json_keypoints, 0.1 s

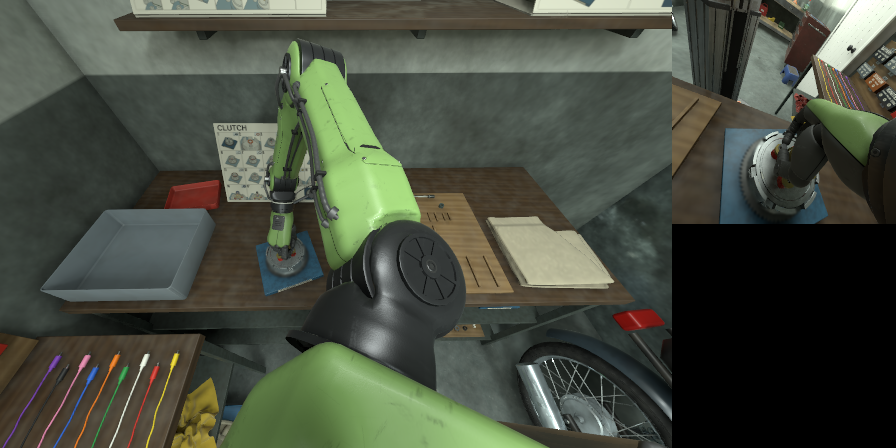R 354 -342 92, -6 -2 -100, -20 98 -1, 1, tips 18 34 106, 19 56 108, 6 43 69, -10 40 61. Base. Head -66 52. Camera 80 -68 690, 25 -56 -79, -91 -41 0
{"arm": {"points": [361.2, -338.9, 211.5, 356.0, -352.1, 91.9, 351.9, -331.6, 91.7], "thumb": [17.8, 33.9, 106.4], "index": [18.9, 56.2, 108.4], "middle": [6.3, 43.3, 69.5], "ring": [-9.7, 40.2, 61.1]}, "base": [0.0, 0.0, 0.000], "head": [-1.153, 0.909]}

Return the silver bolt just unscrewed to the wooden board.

{"arm": {"points": [360.9, -339.2, 211.8, 355.8, -352.4, 92.2, 351.8, -332.5, 91.9], "thumb": [18.3, 37.3, 104.4], "index": [19.0, 51.3, 105.3], "middle": [6.3, 43.3, 67.5], "ring": [-9.8, 40.2, 59.5]}}
